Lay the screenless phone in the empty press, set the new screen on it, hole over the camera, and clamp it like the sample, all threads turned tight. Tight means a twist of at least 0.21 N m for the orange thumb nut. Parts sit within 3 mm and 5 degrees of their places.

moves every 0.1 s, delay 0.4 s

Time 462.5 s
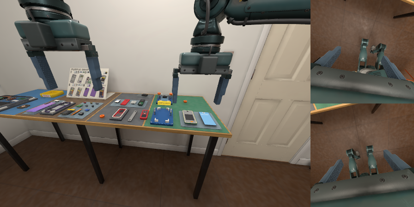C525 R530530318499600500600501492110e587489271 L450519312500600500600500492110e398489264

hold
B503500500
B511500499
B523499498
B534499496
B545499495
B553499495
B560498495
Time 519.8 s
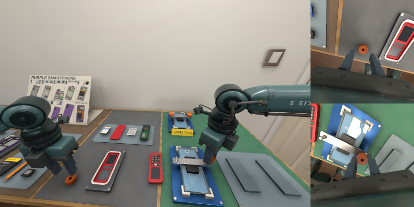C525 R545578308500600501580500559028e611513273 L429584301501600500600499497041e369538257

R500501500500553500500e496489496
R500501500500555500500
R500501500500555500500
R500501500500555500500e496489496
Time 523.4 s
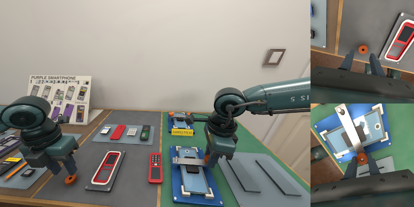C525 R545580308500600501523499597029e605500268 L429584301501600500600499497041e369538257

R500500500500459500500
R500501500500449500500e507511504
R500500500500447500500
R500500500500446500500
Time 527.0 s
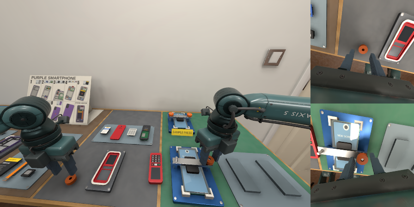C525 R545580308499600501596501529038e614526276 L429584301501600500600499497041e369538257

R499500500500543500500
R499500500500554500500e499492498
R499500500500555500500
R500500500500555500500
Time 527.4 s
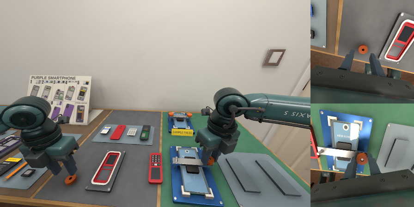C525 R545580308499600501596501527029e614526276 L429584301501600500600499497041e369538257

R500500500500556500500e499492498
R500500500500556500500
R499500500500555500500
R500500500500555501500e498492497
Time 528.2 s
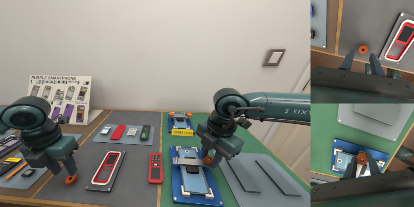C525 R545580308500600501534501406029e613521275 L429584301501600500600499497041e369538257

R500500499500556500500
R500500499500555501500e496490497
R500500499500555501500
R500501499500555500500
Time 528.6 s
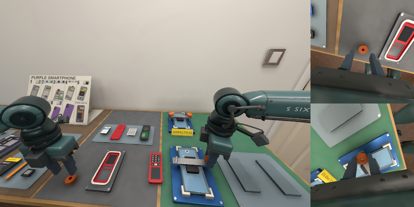C525 R545580308500600501456501410029e612517274 L429584301501600500600499497041e369538257

R500501499499556501500
R500501499499556501500e496489496
R500501499499555500500
R500501499500555500500
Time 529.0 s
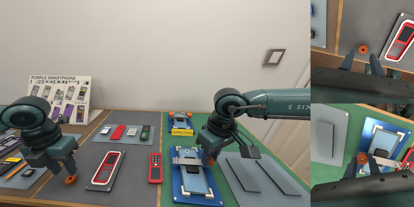C525 R545580308500600501405500470029e611513273 L429584301501600500600499497041e369538257

R500501499500556500500
R500501499499556501500e494488496
R500501499500555501500
R500501499500555500500
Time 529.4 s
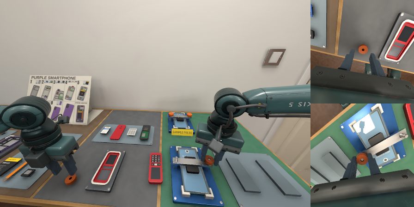C525 R545580308500600501412499548029e609509271 L429584301501600500600499497041e369538257

R500501500500552500500
R500501500500533500500
R500501500500513500500
hold
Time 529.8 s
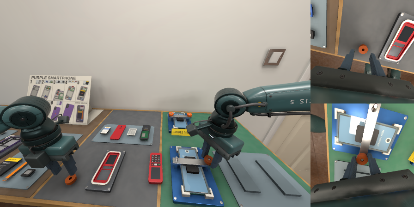C525 R545580308499600501474499596029e607504270 L429584301501600500600499497041e369538257

hold
R500501500500499500511
hold
hold
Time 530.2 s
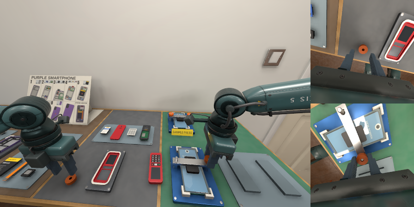C525 R545580308499600501523499597029e605501269 L429584301501600500600499497041e369538257

hold
R500499500500496500500
R500499500500479500500
R500500500500459500500e505508503
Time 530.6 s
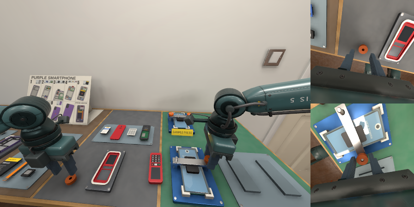C525 R545580308499600501523499597039e605501269 L429584301501600500600499497041e369538257

R500500500500449500500
R500500500500447500500
R500500500500446500500
R500500500500446500500
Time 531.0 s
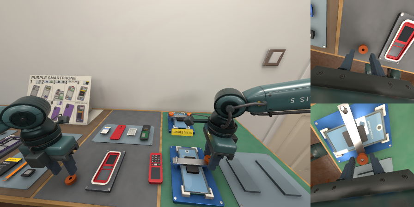C525 R545580308499600501511499599040e606502269 L429584301501600500600499497041e369538257

R500500500500447500500e503509503
R499500500500447500500
R500500500501447500500
R500500500501447500500
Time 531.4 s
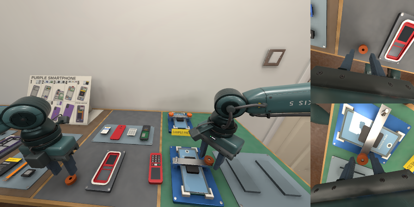C525 R545580308499600501439499580040e609507271 L429584301501600500600499497041e369538257

R500500500500447500500e503508503
R499500500500447500500
R500500500500446500500
R500500500500446500500e502508502
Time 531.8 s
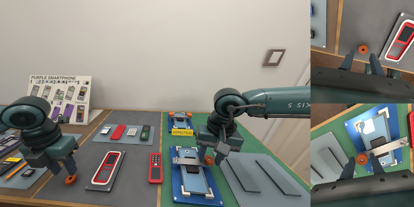C525 R545580308499600501401499515040e610512272 L429584301501600500600499497041e369538257

R500500500500447500500
R500500500500447500500
R500500500500447500500e502507502
R500500500500446500500
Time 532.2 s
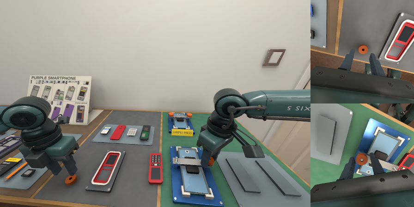C525 R545580308499600501419500441040e612516274 L429584301501600500600499497041e369538257

R500500500501446500500
R500500500501447500500e502506501
R500500500500447500500
R499500500500447500500
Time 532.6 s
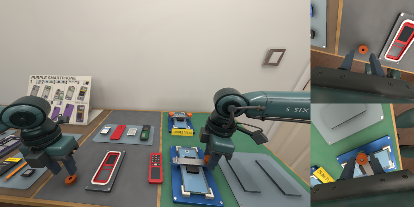C525 R545580308499600500483500401040e612519274 L429584301501600500600499497041e369538257

R500500500500447500500e501507502
R501500500500447499500
R500500500500447499500
R500500500500448500500e501505501
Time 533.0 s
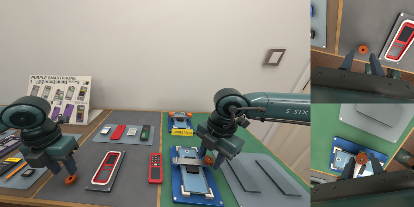C525 R545580308499600501557501418040e613522275 L429584301501600500600499497041e369538257

R500500500500457500500
R500500500500469500500
R500500500500483500500
R500500500
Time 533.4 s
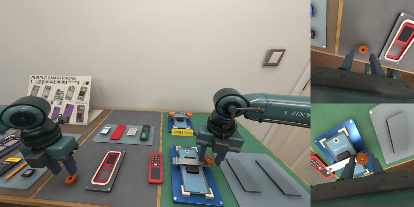C525 R545580308500600501598500481040e614525276 L429584301501600500600499497041e369538257

hold
R500500500500500500483
hold
hold
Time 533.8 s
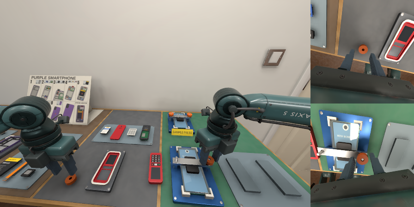C525 R545580308499600501596500528040e614526276 L429584301501600500600499497041e369538257

hold
R499500500500504500500
R499500500500523500492
R499500500500543500500e499494499
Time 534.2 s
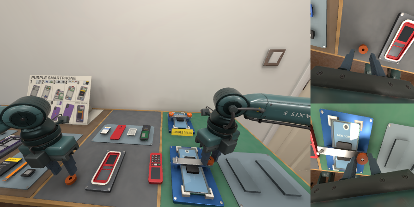C525 R545580308499600501596500529029e614527276 L429584301501600500600499497041e369538257

R499500500500553500500
R499500500500556500500e499491498
R500500500500556501500
R500501500500555501500
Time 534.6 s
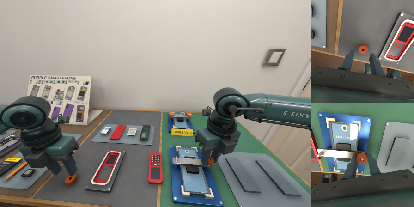C525 R545580308500600501599500517029e614526276 L429584301501600500600499497041e369538257

R500501500500555500500e498492498
R500501500500556500500
R500501500500556500500
R500501499500555501500e497492498
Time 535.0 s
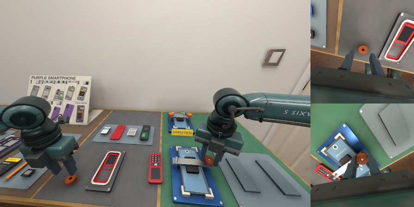C525 R545580308500600501581501442029e613523276 L429584301501600500600499497041e369538257

R500501499500555501500
R500501499500556500500
R500501499500556500500e497491498
R500501499500555500500
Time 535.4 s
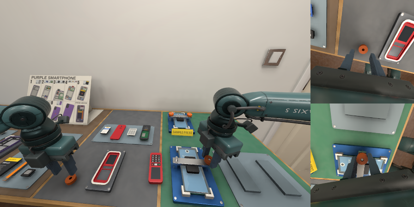C525 R545580308500600501514501401029e613520275 L429584301501600500600499497041e369538257

R500501499500555500500
R500501499499555500500e497490497
R500501499499556500500
R500501499500556500500
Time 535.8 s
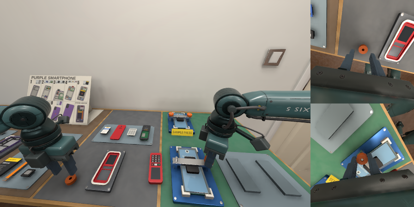C525 R545580308499600501438501421029e612517274 L429584301501600500600499497041e369538257

R500501499500555500500
R500501499500555501500e495489496
R500501499500556501500
R500501499499556501500
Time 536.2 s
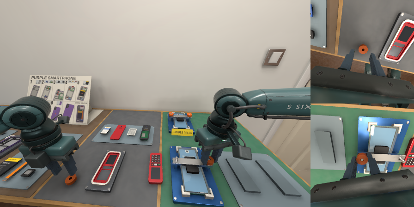C525 R545580308500600501401500490029e611513273 L429584301501600500600499497041e369538257

R500501499499555500500
R500501499500555500500e493486496
R500501499500555500500
R500501499500552500500
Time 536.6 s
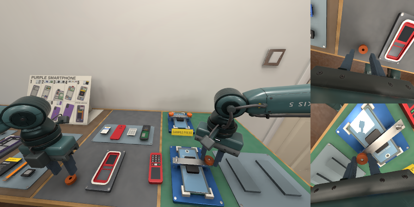C525 R545580308500600501424499564029e609508271 L429584301501600500600499497041e369538257

R500501499500534500500
hold
hold
hold
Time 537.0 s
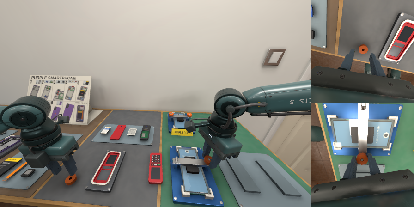C525 R545580308500600501493499600029e606503270 L429584301501600500600499497041e369538257

R500501500500500500511
hold
hold
hold
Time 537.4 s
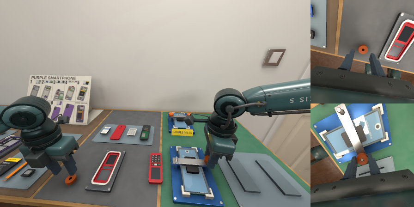C525 R545580308500600501523499597029e605501269 L429584301501600500600499497041e369538257

R499500500500488500500
R499500500500467500500
R500500500500452500500e506510503
R501500500500447500500
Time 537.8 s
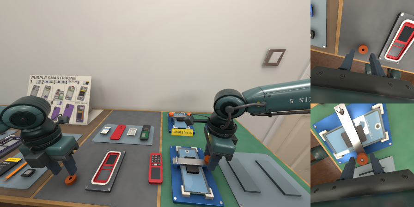C525 R545581308500600501524499597040e605501269 L429584301501600500600499497041e369538257

R500499500500447500500
R500500500500447500500
R500500500500447500500e504510503
R500500500500446500500
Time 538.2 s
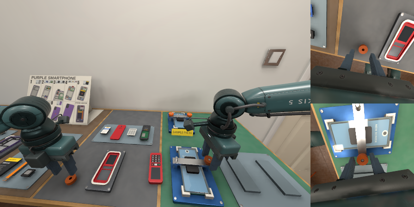C525 R545581308500600501484499599040e607504270 L429584301501600500600499497041e369538257

R500500500500447500500
R500500500500447500500
R500500500500447500500e503507502
R500500500500446500500
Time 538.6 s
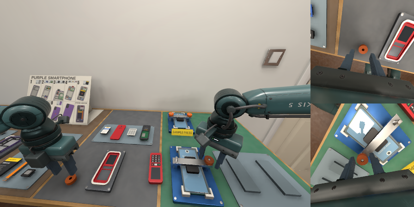C525 R545581308499600501419499559040e609509271 L429584301501600500600499497041e369538257

R500500500500446500500
R500500500500447500500
R500500500501447500500e502507502
R500500500501447500500
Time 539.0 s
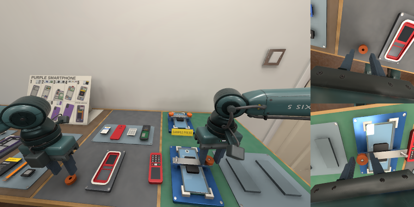C525 R545580308499600501401499486040e611513273 L429584301501600500600499497041e369538257

R500500500500447500500
R500500500500447500500e501507502
R500500500500447500500
R499500500500446500500
